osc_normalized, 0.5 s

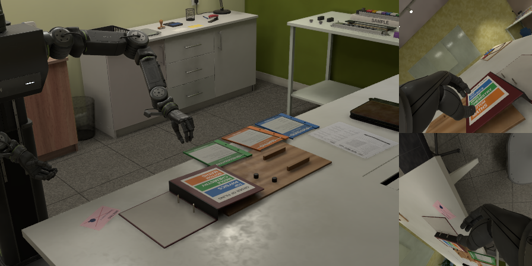R 360 -17 122, 85 51 13, 8 12 -99, 13, tips 13 28 103, 18 53 105, 4 56 105, -10 57 103, -23 59 92. L 540 422 151, 47 -6 -88, -88 -3 -47, 25, tips 12 -21 104, 20 -58 106, 5 -58 105, -8 -34 56, -18 -33 50. Base. Camera 1856 -599 920, -70 58 -41, 65 76 -3

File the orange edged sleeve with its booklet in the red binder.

[-0.102, 0.198, -0.050, -0.203, 0.187, 0.012, 0.47, 0.000, 0.000, 0.000, 0.000, 0.000, 0.000, 0.000, 0.000, 0.000, 0.000, 0.000, 0.000, 0.000, 0.000, 0.000, 0.000, 0.002, -0.001, 0.000, 0.000, 0.000, 0.39, 0.000, 0.000, 0.000, 0.000, 0.000, 0.000, 0.000, 0.000, 0.000, 0.000, 0.000, 0.000, 0.000, 0.000, 0.000, 0.000, 0.000, 0.000]
